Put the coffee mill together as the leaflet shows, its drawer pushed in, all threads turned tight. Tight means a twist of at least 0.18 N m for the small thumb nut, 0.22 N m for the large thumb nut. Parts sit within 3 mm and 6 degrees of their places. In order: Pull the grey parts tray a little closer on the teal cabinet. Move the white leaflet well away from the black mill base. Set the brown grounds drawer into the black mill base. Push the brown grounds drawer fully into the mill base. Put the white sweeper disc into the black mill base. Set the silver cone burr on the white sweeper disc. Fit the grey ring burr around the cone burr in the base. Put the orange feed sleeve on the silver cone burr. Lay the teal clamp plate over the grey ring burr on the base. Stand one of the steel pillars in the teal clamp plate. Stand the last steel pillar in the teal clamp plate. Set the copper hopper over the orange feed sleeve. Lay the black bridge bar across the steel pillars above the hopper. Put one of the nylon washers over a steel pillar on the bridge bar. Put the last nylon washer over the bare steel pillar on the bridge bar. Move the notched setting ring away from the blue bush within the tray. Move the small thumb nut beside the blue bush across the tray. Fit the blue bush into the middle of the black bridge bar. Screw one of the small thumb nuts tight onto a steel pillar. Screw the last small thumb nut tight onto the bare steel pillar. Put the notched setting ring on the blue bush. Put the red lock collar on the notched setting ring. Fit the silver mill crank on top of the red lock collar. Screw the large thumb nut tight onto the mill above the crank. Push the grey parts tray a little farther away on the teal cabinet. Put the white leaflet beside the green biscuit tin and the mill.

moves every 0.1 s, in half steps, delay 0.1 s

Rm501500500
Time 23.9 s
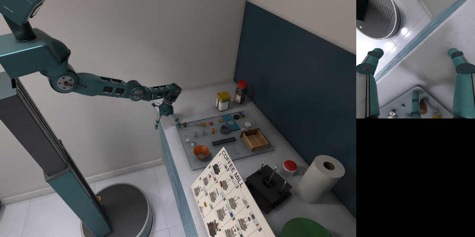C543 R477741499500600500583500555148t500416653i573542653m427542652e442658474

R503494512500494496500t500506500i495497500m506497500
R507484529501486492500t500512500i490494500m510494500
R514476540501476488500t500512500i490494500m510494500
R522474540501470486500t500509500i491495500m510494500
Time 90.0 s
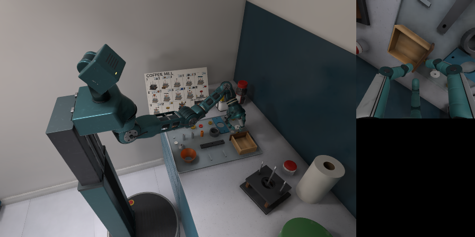C543 R584720462530594486476521595038t500484652i529517652m471517652e510686451

R500528500e502534500
R500518498e502522500
hold
hold
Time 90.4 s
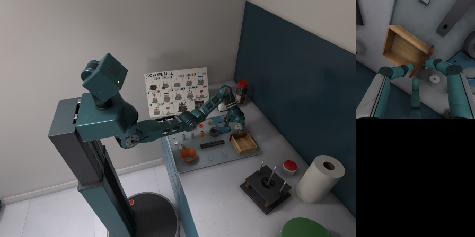C543 R584725462530594486476521595038t500484652i529517652m471517652e510693451

hold
hold
hold
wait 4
R508504508502498502500
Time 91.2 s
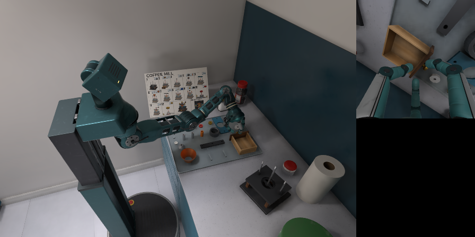C543 R584725462530594486476521595038t500484652i529517652m471517652e510693451

R516512514
R514524510
R506538502
R500540500
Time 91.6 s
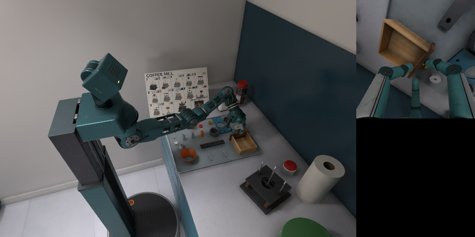C543 R586729463529595487475520595038t500484652i529517652m471517652e511689451

R500536500
R500522500
R500508500
hold
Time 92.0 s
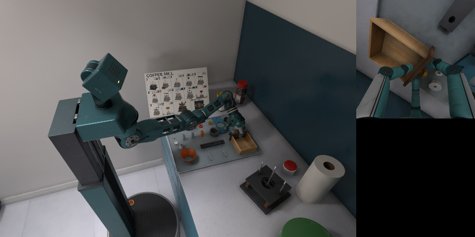C543 R586735463529595487476520595038t500484652i529517652m471517652e511692451

hold
Rt500511498i492496500m508495500
Rt500514496
Rt500513496i493496500
Rt500512495i493496500m504498500
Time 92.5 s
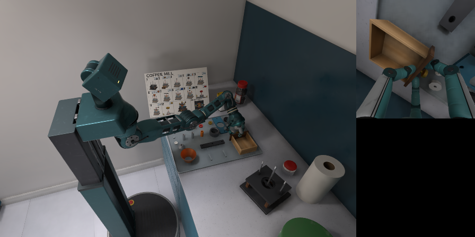C543 R586735463529595487475520595026t500492651i525514653m476514653e511692451

Rt500516492i492495500m507496499
Rt500517491m509495498
Ri489494497m511494497
Ri486492495m512493496
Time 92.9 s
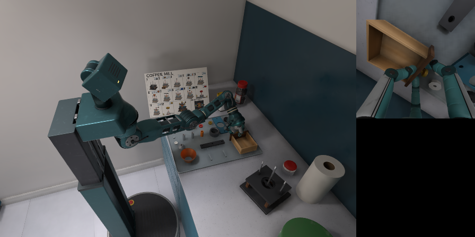C543 R586735464529595488475520595024t500494652i524514655m477513654e511692451

Rm513492494
hold
hold
R500486500
R502466498500502498500
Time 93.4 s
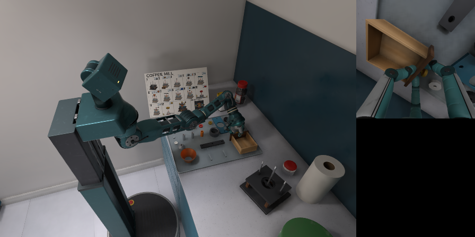C543 R586735464529595488475520595022t500493652i523513654m479512653e511692451

R510440492506508496500
R516426486512516494500
R524430476518522494500
R529444467522526494500
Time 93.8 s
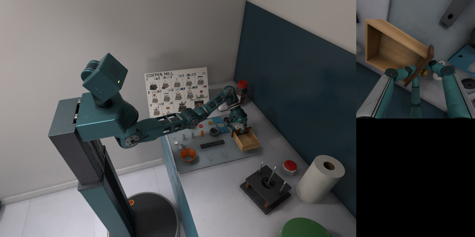C543 R588724462531595490482516597021t500493652i522513654m479512653e513687450

R531454461524528492500
R531460459522528492500
R531464457522528492500
R531466457524528492500
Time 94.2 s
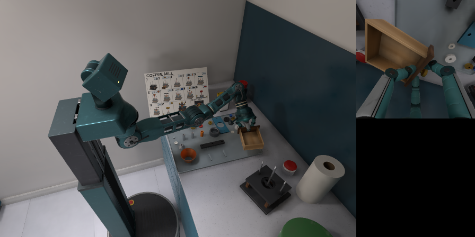C543 R595713454535594499503500600021t500493652i522513654m479512653e518678444

R531468455524528492500
R531470453524528492500
R531472453524528492500
R529474451524526492500
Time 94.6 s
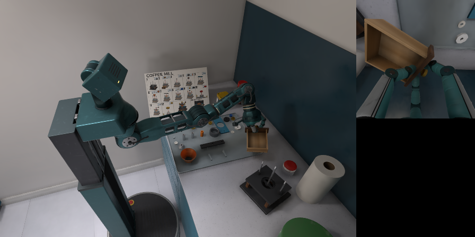C543 R602706445542590508523481595021t500493652i522512654m479512653e523671435

R527474452522526492500
R527474452522528492500
R525474450524528492500
R523474450524528492500
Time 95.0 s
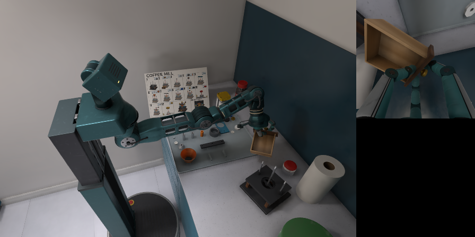C543 R609701435550586514540463584020t500493652i522512654m479512653e526666426

R521476448524528492500
R519476448522526492500
R519476448522526492500
R517476450524528492500
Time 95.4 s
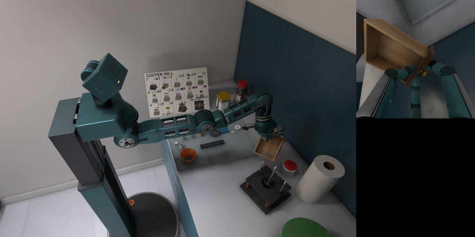C543 R614696423559579517553447566020t500493652i521512654m479512653e528663417

R515476448524528492500
R513476448524528494500
R511476448524528494500
R509478448522528494500
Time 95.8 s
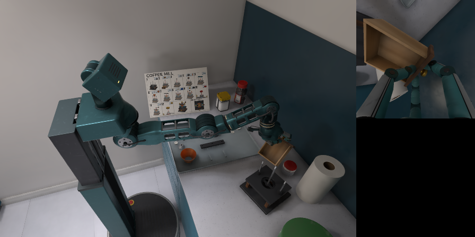C543 R618690412567572517561433542020t500493652i521512654m479512653e529661408

R509478448522528494500
R507476448524528494500
R505476448524528496500
R505476448524528496500
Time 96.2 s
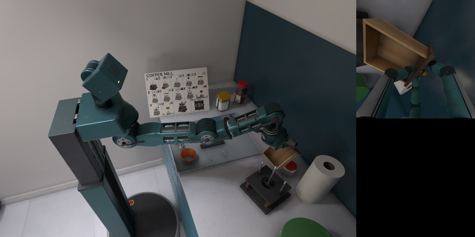C543 R620685400574566514564425516020t500493652i521512654m479512653e528660399

R503476448522530496500
R501478448522530496500
R501478448524528496500
R501478448524528496500
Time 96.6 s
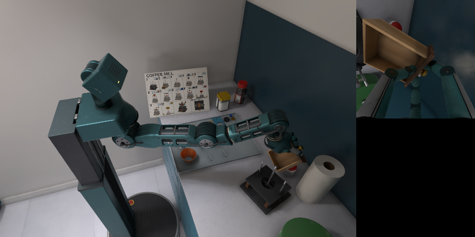C543 R621680389578562508562423488020t500493652i521512654m479512653e527658392

R497478450524528496500
R495480452524528496500
R495482450522528498500
R495482454520526498500
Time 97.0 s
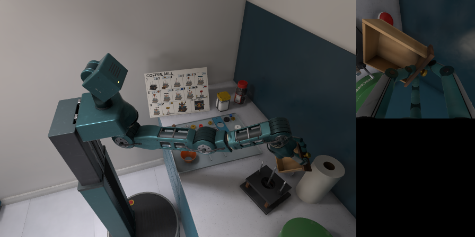C543 R621676377581559501554426461020t500493652i521512654m479512653e526657384

R496488474514516500500
R498498492506506500500
hold
R500500502
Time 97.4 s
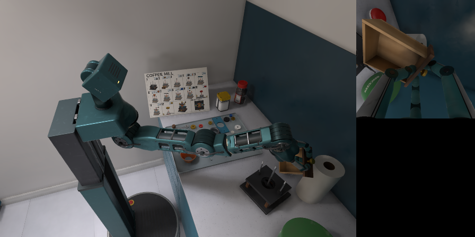C543 R620673371581558497548430447020t500493652i521512654m479512653e525656380

R500498498500502500500
R496492480510512500500
R489484462520522500500
R485484452524528502500
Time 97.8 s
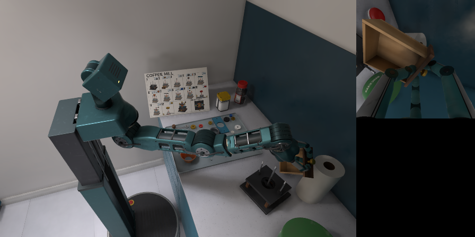C543 R620673369581558495546432443020t500493652i521512654m479512653e524656380

R485484452524530502500
R483486456524528502500
R479488460524526504500
R477490460524528506500
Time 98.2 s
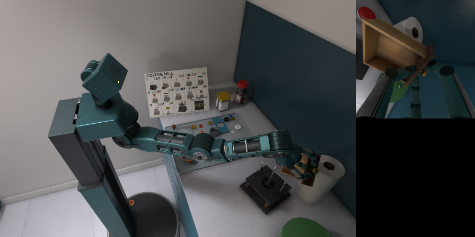C543 R617670359579561489532444423020t500493652i521512654m479512653e522655374

R475492462526528506500
R471494465526526506500
R467498469524526508500
R466502473524526510500
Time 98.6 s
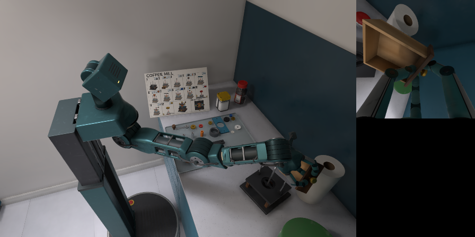C543 R611668351573567485517462409020t500493652i521512654m479512653e520655368

R464506475526524510500
R462510477526524510500
R458512479526524512500
R458518483526524512500
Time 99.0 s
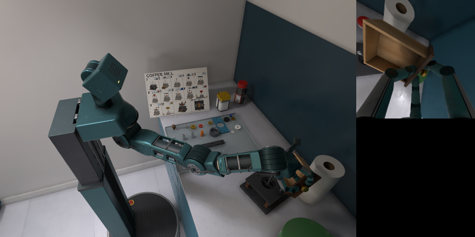C543 R603670345565575485500480402020t500493652i521512654m479512653e518660363

R458520485526524512500
R456526487526524514500
R454530487524524516500
R454534491524524516500
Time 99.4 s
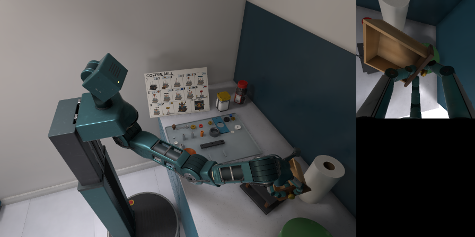C543 R593675341555583490483499401020t500493652i521512654m479512653e515668358

R454536491524524514500
R454540493524524516500
R454542495524524516500
R454544497524524516500
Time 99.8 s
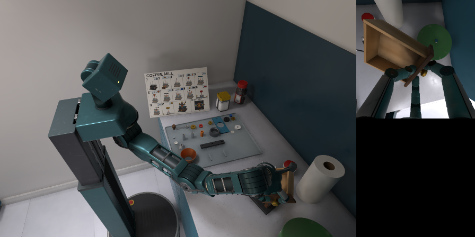C543 R583683340544590496464514408020t500493652i521512654m479512653e511677355

R454548499524522518500
R454550501524522518500
R454554503524522520500
R454558505522522520500
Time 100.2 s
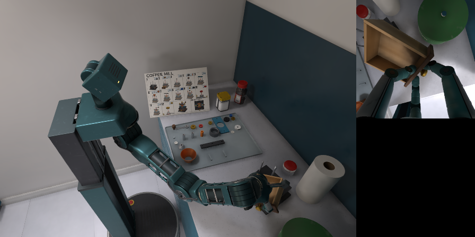C543 R572694340532594507447524419020t500493652i521512654m479512653e507688352

R456560509522522520500
R456564511522520522500
R458570515522520524500
R464580523520518526500
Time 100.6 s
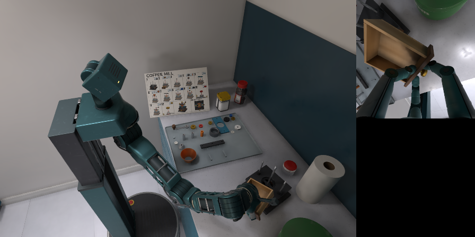C543 R562707341520596519430527434020t500493652i521512654m479512653e501700352

R474584526518516526500
R488574526514510520500
R498556524508506512500
R502530514504502506500
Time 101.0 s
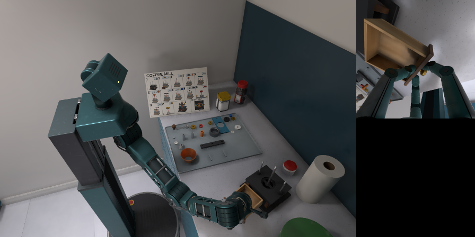C543 R556724347505595531419522446017t500492653i519511653m482511652e498710356

R500510504
R500500500
hold
hold
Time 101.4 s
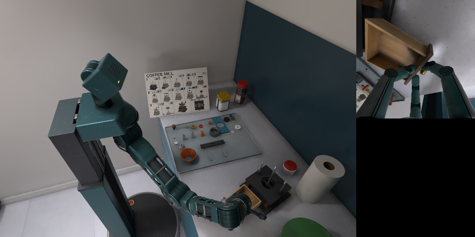C543 R556729349503595532418520447017t500492653i518511653m482510652e497712358

R502500504498504502500
R504500508496508504500
R504500510496510506500
R504498510498510506500
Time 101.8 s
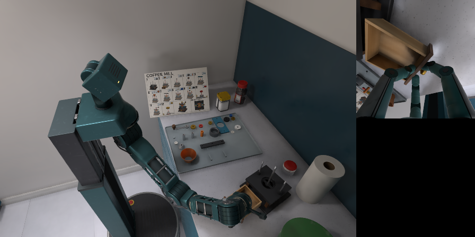C543 R557729350502595530415518450017t500492653i518511653m482510652e498712359

R504500508498510506500
R504500506496508506500
R504500506496508506500
R504500506496508504500
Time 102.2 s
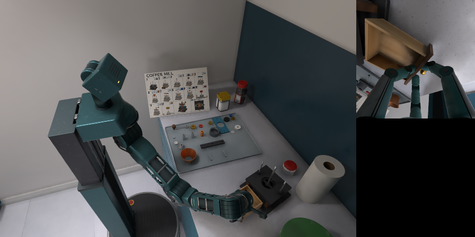C543 R558729351499596528411512456017t500492653i518511653m482510652e499713361

R508502508496506504500
R510504510498504502500
R510506510
R510508508
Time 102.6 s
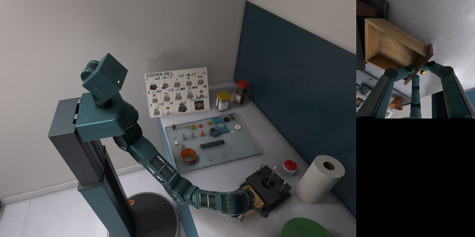C543 R559730353498596526409509459017t500491653i518511653m482510652e500713363

R508506508500500500500
R506502508
R504500508
R504498510
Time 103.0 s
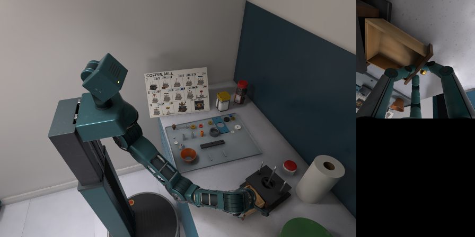C543 R561731355498596526409509459017t500491653i518511653m482510652e501713364

R508498510
R514498510
R518498508500498500500
R518500506500496500500
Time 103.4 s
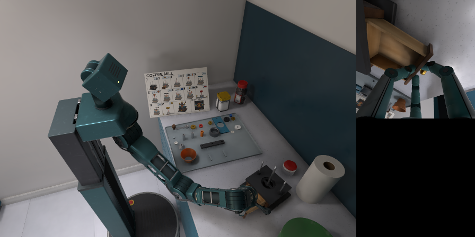C543 R563731357497596526409509459017t500492653i518511653m482510652e502713365

hold
hold
R500498500500500498500
hold
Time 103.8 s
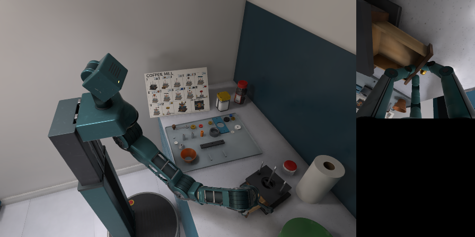C543 R565731357497597526410509458017t500491653i518511653m482510652e504711365

R502500502
R516500504502496498500
R532500507502490498500
R542502511502488496500
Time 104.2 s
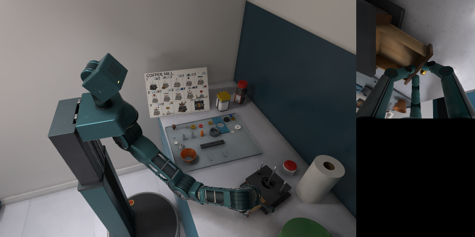C543 R568731358497596527411510456017t500491653i518511653m482510652e504710366

R544502511502488496500
R540500513502492496500
R534500515500496498500
R518500510
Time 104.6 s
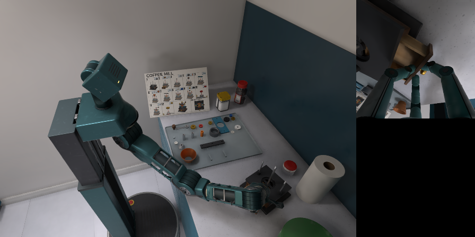C543 R577732361497596528415512449017t500492653i518510653m482510652e510703366

R506500504
hold
hold
Rt500501497i508504500m494504500
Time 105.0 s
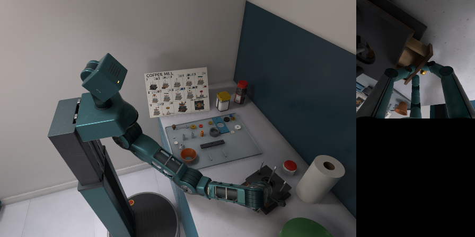C543 R578731362497596527415512449017t500492653i518510653m482510652e511701367

Rt500492499i506504499m493504499
hold
Rt500492498i507504499m493504499
Rt500495500i503502500m498501501
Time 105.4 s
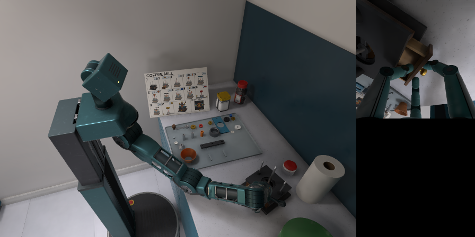C543 R578732362497596527415512449030t500485652i524514652m476514651e511701367

Rt500499501i501501501m501500502
Rt500502502
hold
hold
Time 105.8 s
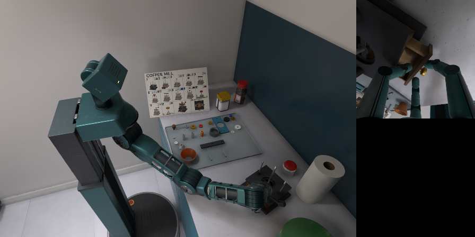C543 R578732362497596527415512449034t500483652i526515653m475514652e511701367

hold
hold
R500478500500502500500
R498458498500506498500
R494460494498514496500
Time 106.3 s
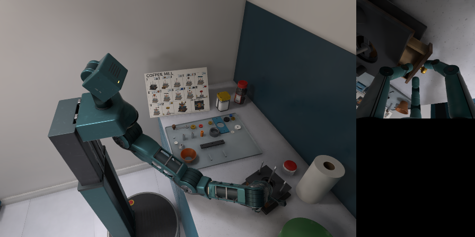C543 R578728362498596527414512450032t500484653i526515653m476514652e511701367

R490476488496524494500
R486490480496528492500
R484498474498528492500
R484500474498528492500
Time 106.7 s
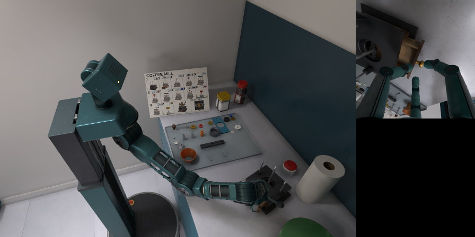C543 R576724358507597525408516465032t500484653i526515653m476514652e508705367

R484500476496528492500
R484500474496528494500
R484502476496526494500
R488512482496526492500
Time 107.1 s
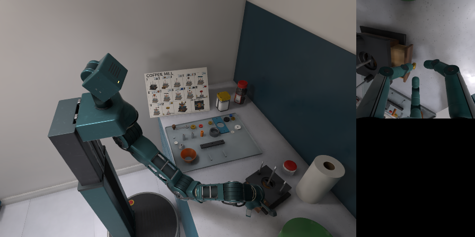C543 R573724352518596519403521485032t500484653i526515653m476514652e503713366

R490524486498524494500
R494540492498514498500
R502550500
R518540512500500500500
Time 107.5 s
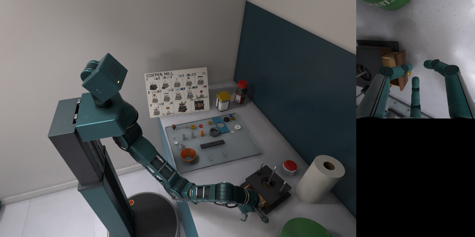C543 R571730350523596515403524498032t500484653i526515653m476514652e498720369

R534522521
R543508529
R543502529m501500500
R534500523
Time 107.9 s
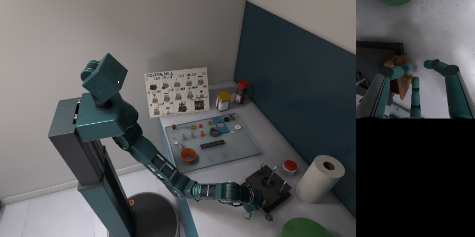C543 R578735355523596515403524498032t500484653i526515653m476514652e500721372

R524500516
R512500506
hold
hold
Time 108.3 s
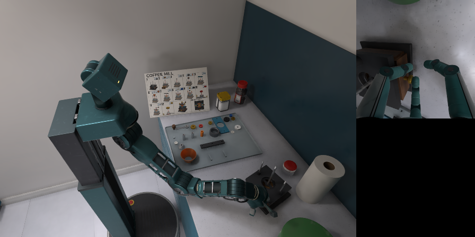C543 R583735357523596515403524498032t500484653i526515653m476514652e503719374

R490492496
R484484490
R486468490
R492456494
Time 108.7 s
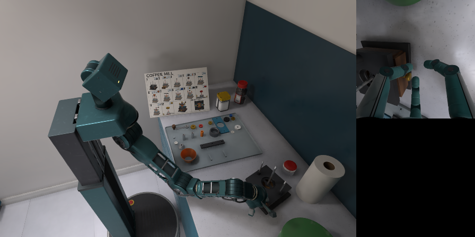C543 R581733356523596515403524498032t500484653i526515653m476514652e502719373

R496454498
R498464498
R498480500
hold
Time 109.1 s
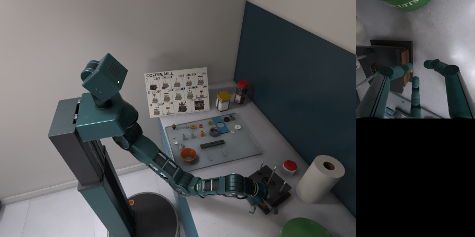C543 R580724355524596515403524498032t500484653i526515653m476514652e504715371

R500500500
hold
Rt500498500i509505500m507496501
Ri511506501m506496501
Ri511506501m506496501
